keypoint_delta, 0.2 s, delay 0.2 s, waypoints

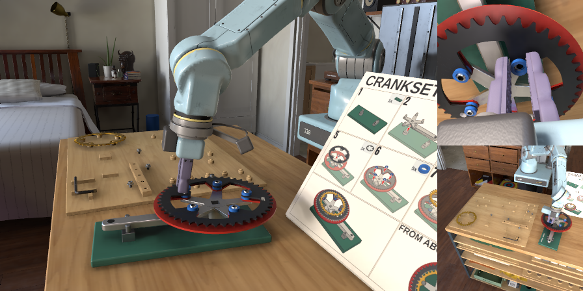R -57 242 577, -15 99 -3, -21 0 98, 15. Base. Camera 1156, 0 29 96, 100 -1 0

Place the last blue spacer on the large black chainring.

R500505501499499505501500493 B500501500
